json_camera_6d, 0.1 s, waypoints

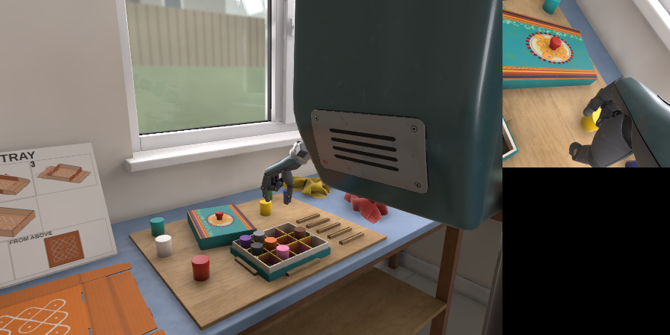R 75 92 954, -1 97 26, -93 -10 35, 26, tips 14 19 125, 15 75 126, 6 44 74, -10 40 66, -21 39 60. Base. Camera 422, -1 -97 -26
{"arm": {"position": [0.075, 0.092, 0.954], "rotation": [-0.362, 0.241, -0.900, -0.932, -0.100, 0.348], "gripper": 0.026, "thumb": [0.014, 0.019, 0.125], "index": [0.015, 0.075, 0.126], "middle": [0.006, 0.044, 0.074], "ring": [-0.010, 0.040, 0.066], "little": [-0.021, 0.039, 0.060]}, "base": [0.000, 0.000, 0.000]}

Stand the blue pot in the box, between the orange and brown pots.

{"arm": {"position": [0.104, 0.068, 1.044], "rotation": [-0.439, 0.239, -0.866, -0.898, -0.116, 0.424], "gripper": 0.025, "thumb": [0.015, 0.019, 0.125], "index": [0.015, 0.074, 0.126], "middle": [0.006, 0.044, 0.073], "ring": [-0.010, 0.040, 0.066], "little": [-0.021, 0.039, 0.059]}, "base": [0.000, 0.000, 0.000]}
